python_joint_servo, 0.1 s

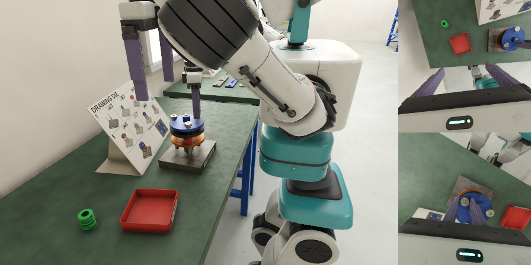R joints 126 28 -115 112 -62 74 58, 387 -99 1020, 0 0 -100, -24 97 0, 33. L joints 145 46 -106 96 131 -110 53, 366 238 1236, 0 0 -100, 0 -100 0, 128. Torso joints 369. Base. Camera 112 724 1394, 28 -84 -47, -96 -29 -5
right.servo_j([2.198, 0.493, -2.006, 1.947, -1.082, 1.294, 1.019])
right.gripper.move(0.033)
left.servo_j([2.538, 0.795, -1.854, 1.678, 2.288, -1.920, 0.920])
left.gripper.move(0.128)
torso.move(0.369)
base.move(0.000, 0.000, 0.000)

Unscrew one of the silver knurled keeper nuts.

right.servo_j([2.271, 0.462, -2.086, 1.948, -1.024, 1.232, 1.489])
left.servo_j([2.539, 0.794, -1.854, 1.674, 2.289, -1.923, 0.919])
torso.move(0.367)
